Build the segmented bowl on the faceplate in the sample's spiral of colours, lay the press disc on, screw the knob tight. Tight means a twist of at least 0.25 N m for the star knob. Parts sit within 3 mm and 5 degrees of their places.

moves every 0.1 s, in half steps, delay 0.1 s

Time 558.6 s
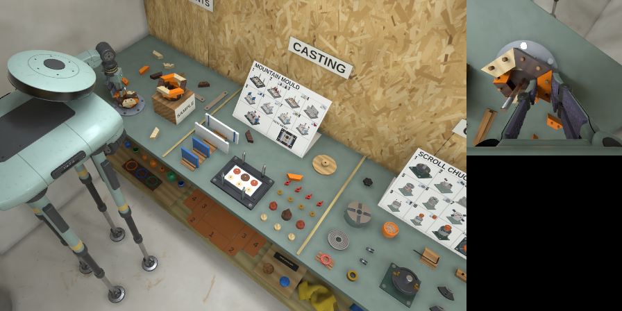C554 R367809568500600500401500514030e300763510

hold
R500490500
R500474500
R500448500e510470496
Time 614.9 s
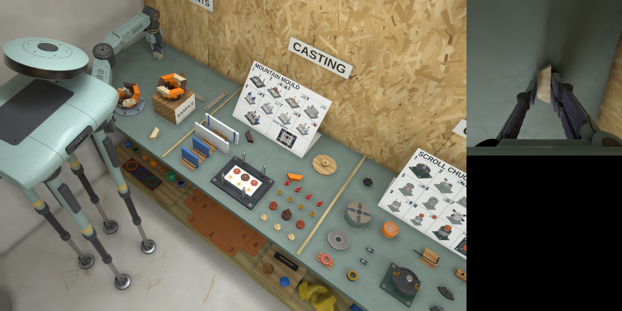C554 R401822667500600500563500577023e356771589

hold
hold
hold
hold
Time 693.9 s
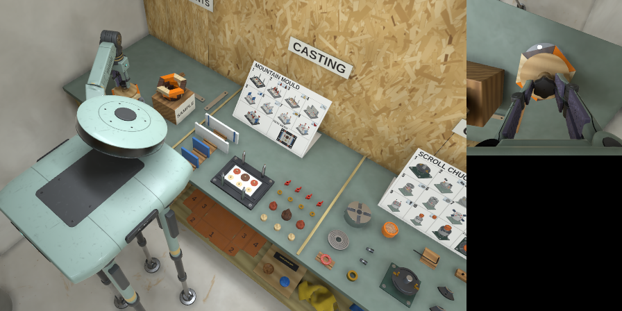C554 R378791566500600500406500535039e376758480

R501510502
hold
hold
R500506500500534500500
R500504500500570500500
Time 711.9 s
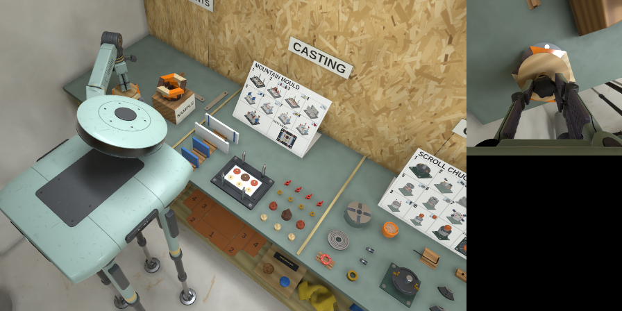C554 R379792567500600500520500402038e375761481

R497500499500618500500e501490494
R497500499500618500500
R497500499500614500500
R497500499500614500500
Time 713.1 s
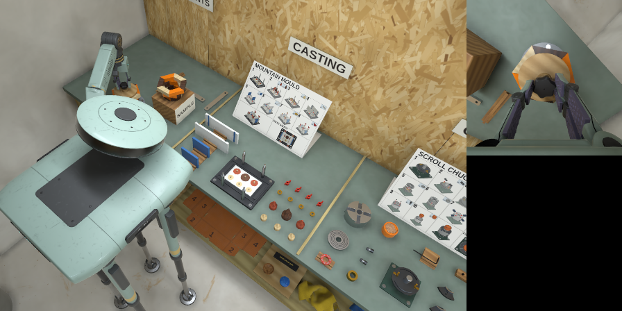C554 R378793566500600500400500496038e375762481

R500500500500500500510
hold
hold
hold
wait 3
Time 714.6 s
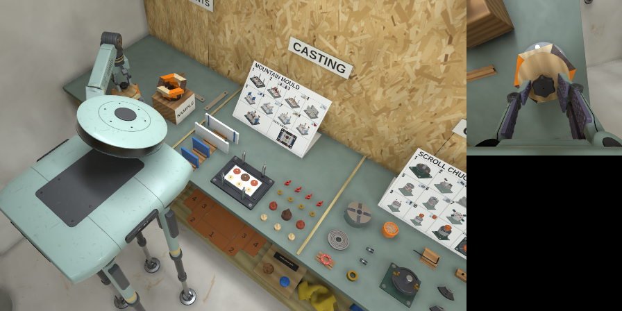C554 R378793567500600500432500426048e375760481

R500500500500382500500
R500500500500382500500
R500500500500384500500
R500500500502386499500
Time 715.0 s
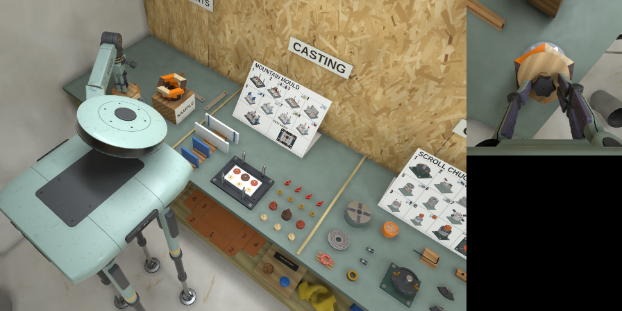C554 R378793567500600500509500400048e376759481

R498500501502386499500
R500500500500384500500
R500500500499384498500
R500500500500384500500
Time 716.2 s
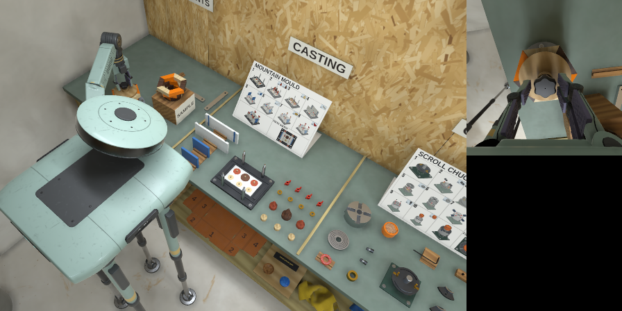C554 R378793567501600500555500584048e377754479

R502498499500386500500e497506499
R502500499500382500500
R500500500500384500500
R500500500500382500500e501496502
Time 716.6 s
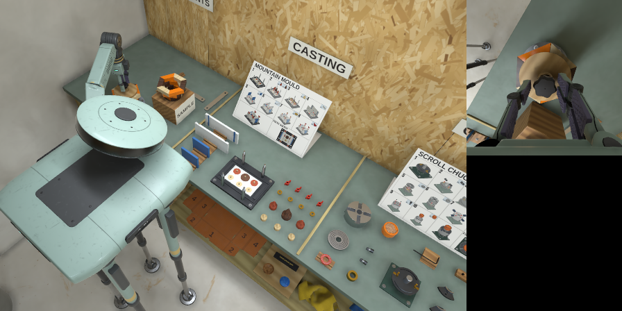C554 R378793566500600500466500594048e377753478

R500500500500384500500
R501502502499388498500e501502502
R500500500499396498500
R500500500500416500482
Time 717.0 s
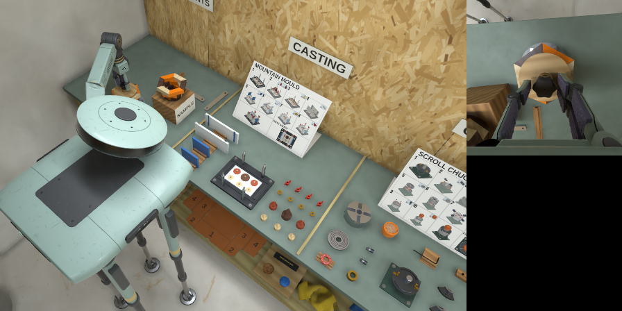C554 R378793567501600500414501552048e377753479

R500498500500452500500
R501500502500480500500
R500500500
hold
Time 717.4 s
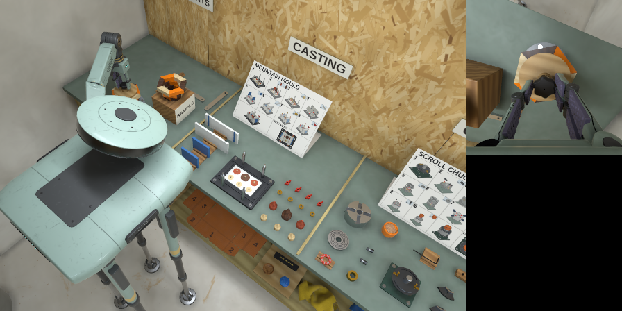C554 R378792566500600500405500532039e377752478

hold
R500502500500506500500
R500502500500532500500
R500502500500562500500
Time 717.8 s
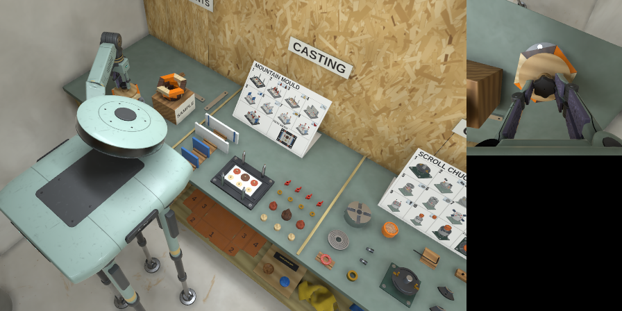C554 R378792566500600500408500539038e377752478

R500502500500592500500
R500502500500608500500
R500502500500616500500
R500502500500616500500
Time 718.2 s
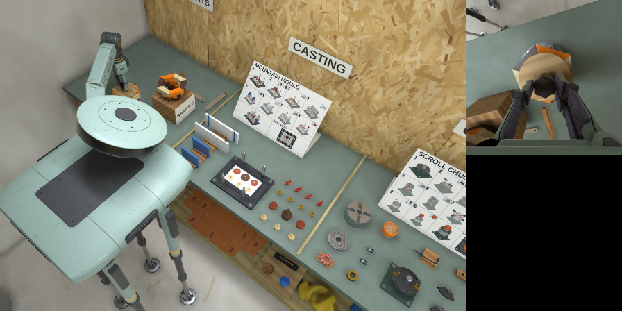C554 R378792567500600500456500590038e377755479

R500502500500616500500
R502502499500618500500
R501502497502620499500
R501502497502620499500
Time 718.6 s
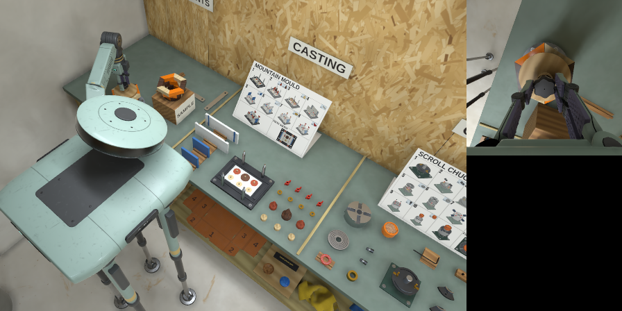C554 R378793567500600500536500593038e376757480

R501502497500616500500
R501502497500616500500
R501502497500616500500
R501502497500618500500
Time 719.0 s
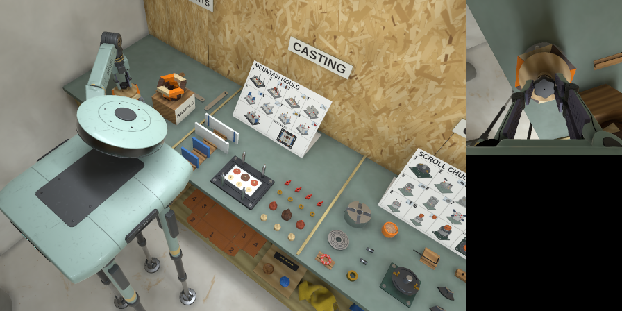C554 R378793567500600500593500537038e376759481

R501502497500616500500
R499502498500616500500
R499502498500620500500e499500498
R499502498500618500500
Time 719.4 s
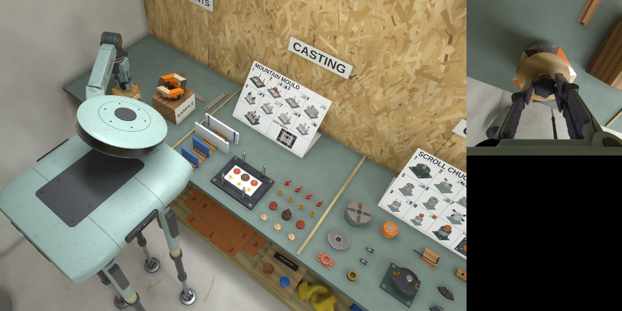C554 R378793567500600501585500448038e375760481

R499502498500618500500
R499502498500616500500
R499502498500616500500
R499502498500618500500
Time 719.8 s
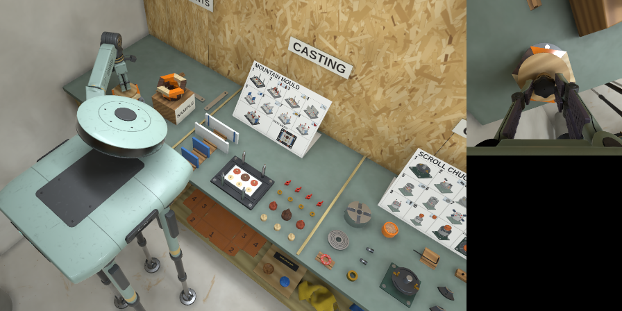C554 R378793567501600500530500405038e375761481

R499502498501618502500e497500499
R499502498501618502500e499484491
R499502498500616500500
R497502499500616500500
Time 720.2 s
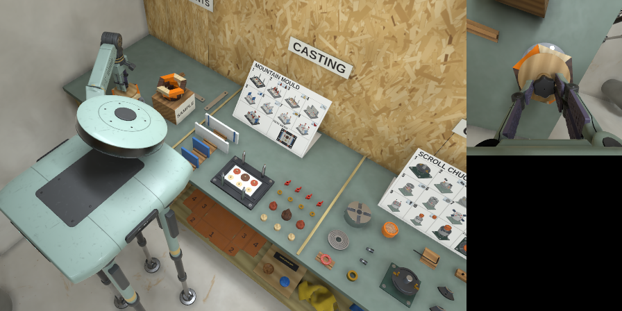C554 R379793567500600500442500419038e376759481

R497502499500618500500
R499502498500614500500
R500502500502604499500
R500502500502586499500
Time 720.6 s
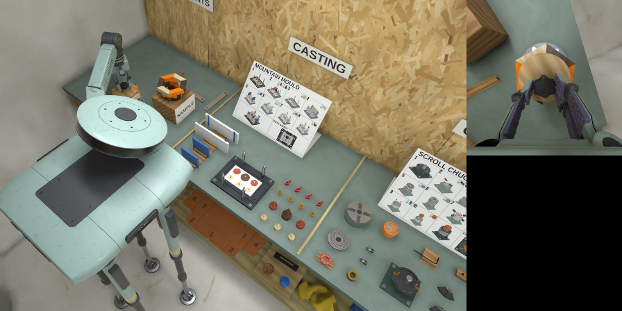C554 R378793567500600500402500482038e375761481

R500502500500550500500
hold
hold
hold
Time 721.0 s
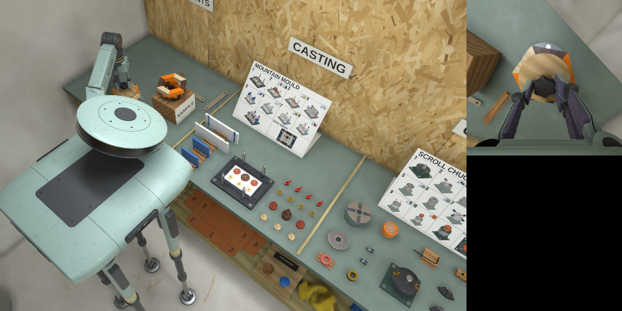C554 R378793567500600500400500496038e375761481

R500502500500500500510
hold
hold
hold
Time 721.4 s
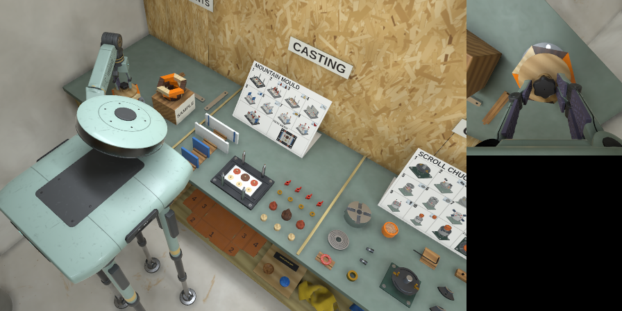C554 R378793566500600500400500497049e375762481

R500498500500482500500
R498498501500452500500
R498500501500420500500
R500500500500396500500
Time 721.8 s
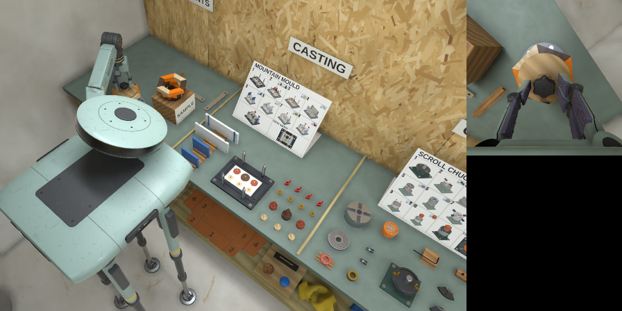C554 R378793567500600500406500467049e375761481

R500500500500386500500
R500500500500382500500
R500500500500380500500
R500500500500382500500
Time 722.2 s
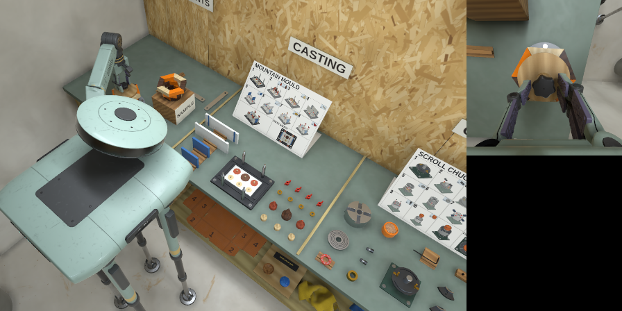C554 R378793567500600500461500408049e375759481

R500500500500382500500
R498500501500380500500
R500500500500378500500
R500500500500382500500
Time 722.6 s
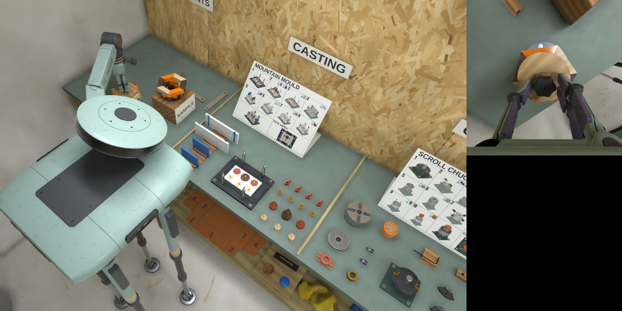C554 R378793567500600500551500414049e376757480

R499500498500382500500
R500500500500378500500
R500500500500380500500
R500500500500382500500
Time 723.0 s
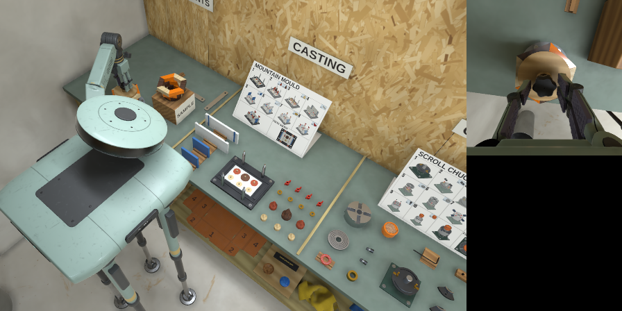C554 R378793567500600500598500482049e376755479

R500498500500382500500
R500500500500382500500e499500498
R500500500500390500500
R501502497500404500500
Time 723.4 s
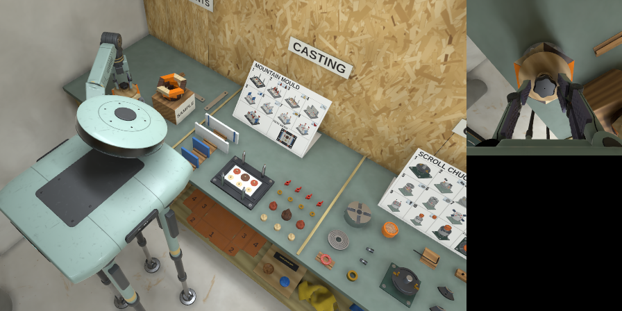C554 R378793567500600500586500551049e377754479

R499500498500432500482
R500500500500466500500
hold
hold
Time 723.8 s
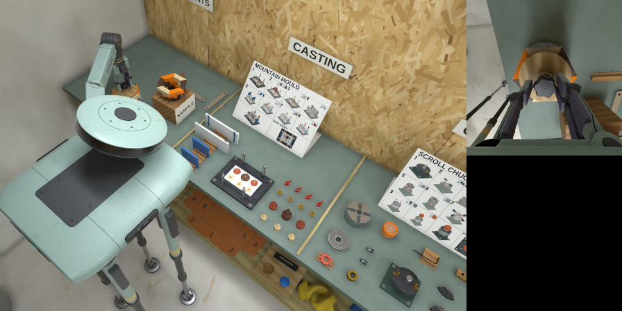C554 R378793567500600500566500575039e377753479

hold
hold
R499500498500518500500
R499500498500548500500
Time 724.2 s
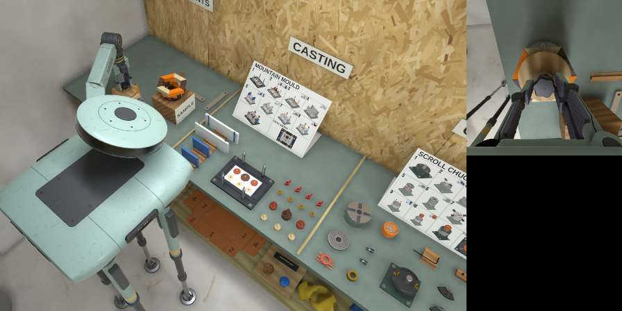C554 R378793567500600500572500570038e377753479

R499500498500580500500
R497500499500602500500
R497500499500612500500
R497500499500618500500
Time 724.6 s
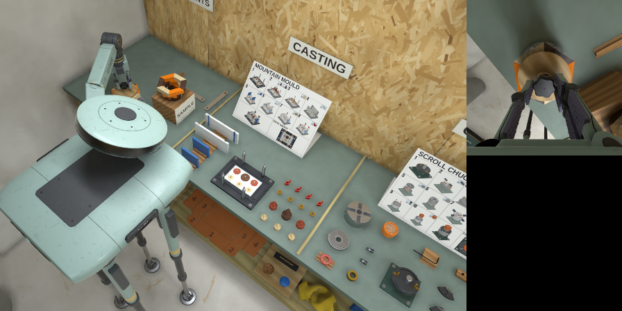C554 R378793567500600500599500516038e376755479

R499500498500618500500
R500500500500620500500
R500500500500616500500
R500500500500620500500
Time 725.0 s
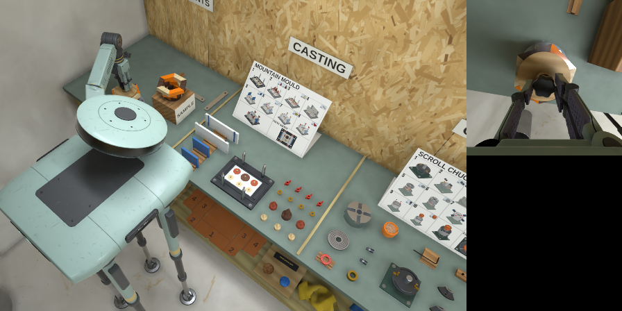C554 R378793567500600500572500430038e376758480

R500500500500618500490
R500500500500618500500
R500500500500608500500
R500500500500596500500
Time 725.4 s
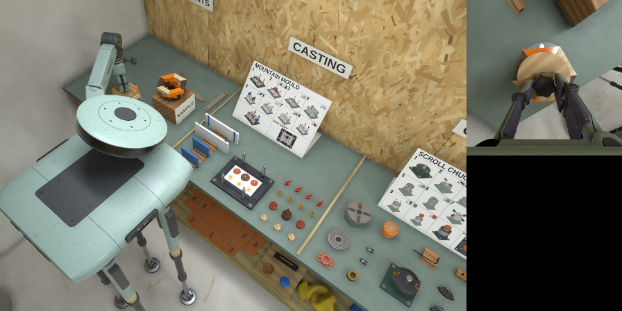C554 R378793567500600500502500400038e375760481

R500500500500570500500
R500500500500538500500
hold
hold
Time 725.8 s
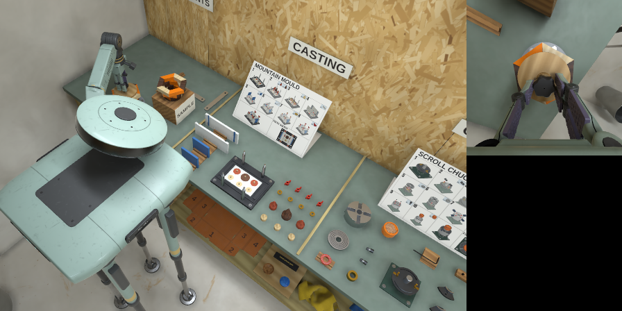C554 R378793567500600500480500402038e375760481

hold
hold
R502500499
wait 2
R502500499500520500500
R503500498500538500500
R503500498500548500500
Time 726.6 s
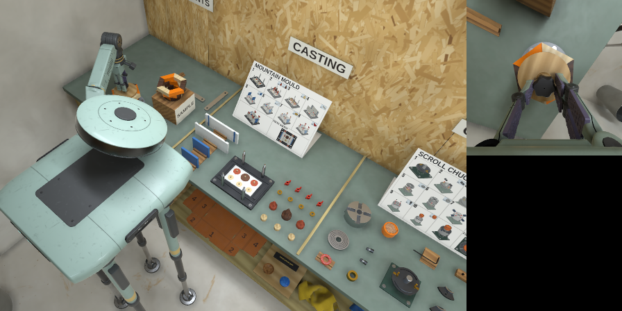C554 R378793567500600500468500405038e375760481

R503500498500544500500
R502500496500532500500
hold
hold
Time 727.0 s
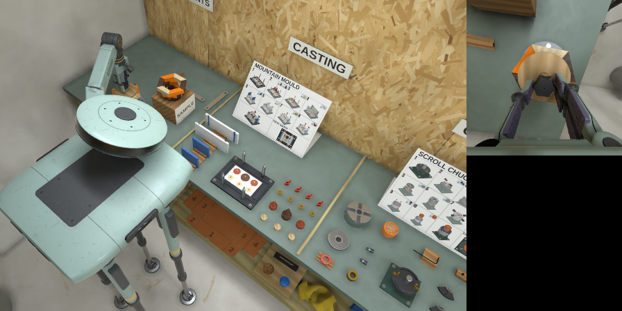C554 R378793567499600501451500413038e375761481

hold
R502498496499504498514
hold
hold
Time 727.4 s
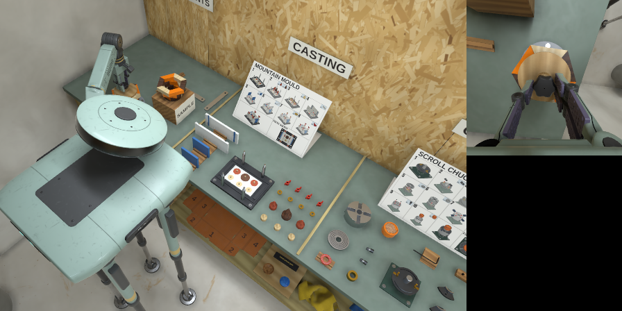C554 R378793567500600500450500414041e375761481

R500500500
hold
hold
R500492500
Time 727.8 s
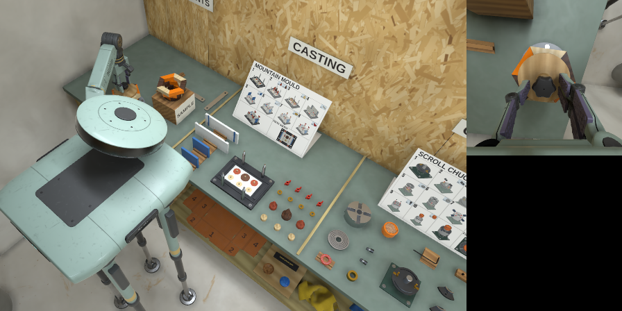C554 R379793567500600500449500414052e375761481

R500478500
R497458495
R491436489
R482430478
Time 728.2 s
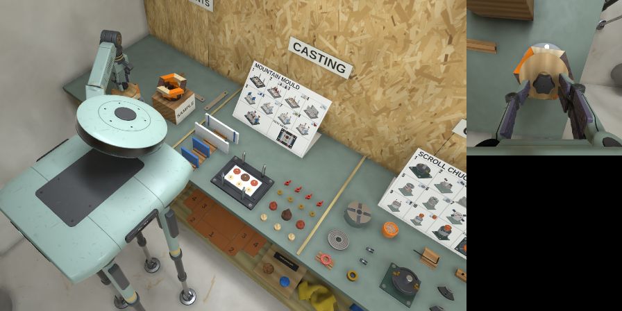C554 R378785566500600500449500414052e377757481

R473444465
R471462461
R479476473
R490488487
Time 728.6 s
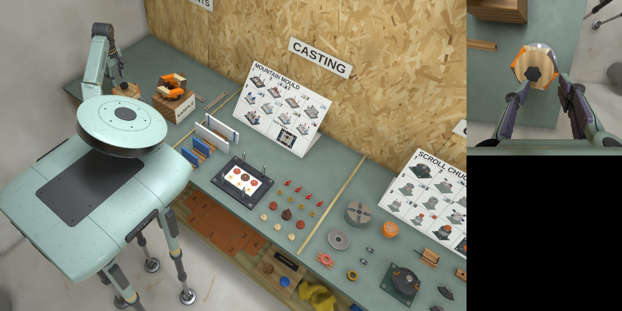C554 R373776559500600501449501414052e376752477

hold
hold
hold
hold
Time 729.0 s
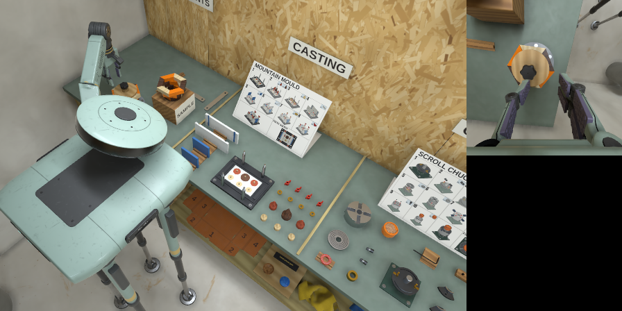C554 R372775558500600500449500414052e376752476

hold
hold
hold
hold
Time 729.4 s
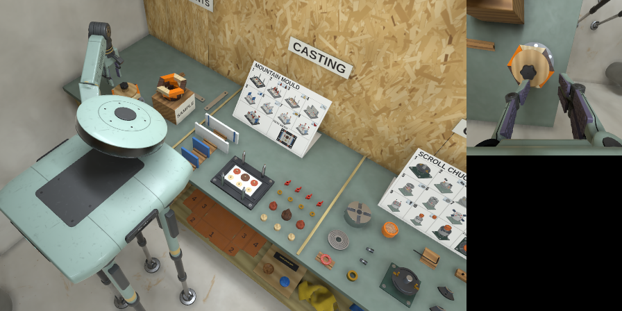C554 R372776559500600500449500414052e376752476

hold
hold
hold
hold
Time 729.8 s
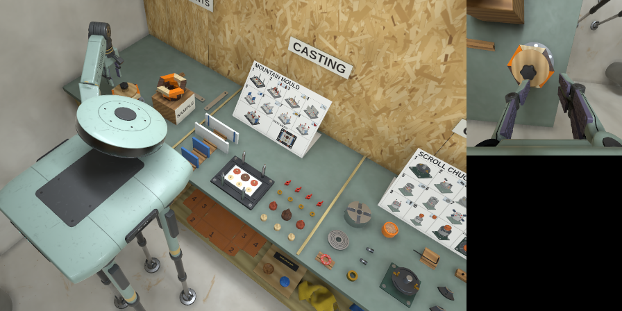C554 R372776559500600500449500414052e376752476

done
